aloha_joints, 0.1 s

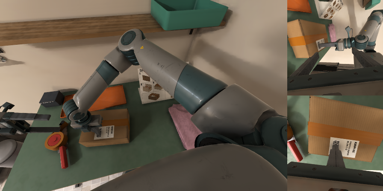R joints 93 -9 -119 100 87 -61 -54, 425 148 937, 0 0 -100, -27 -96 0, 0. L joints 34 64 -42 91 -38 86 -4, 470 301 1086, -26 -93 -27, -7 -26 96, 128. Torso joints 844. Base. Head -22 52. Camera 125 -25 1562, 57 -23 -79, -37 -93 0
[0.586, 1.113, -0.729, 1.593, -0.658, 1.505, -0.065, 1.00, 1.615, -0.163, -2.072, 1.751, 1.515, -1.064, -0.947, 0.00, 0.844, 0.000, 0.000, 0.000, -0.383, 0.906]

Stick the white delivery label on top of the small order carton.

[0.585, 1.114, -0.729, 1.597, -0.658, 1.503, -0.065, 1.00, 1.710, -0.103, -1.986, 1.861, 1.582, -1.122, -0.932, 0.31, 0.845, 0.000, 0.000, 0.001, -0.382, 0.906]
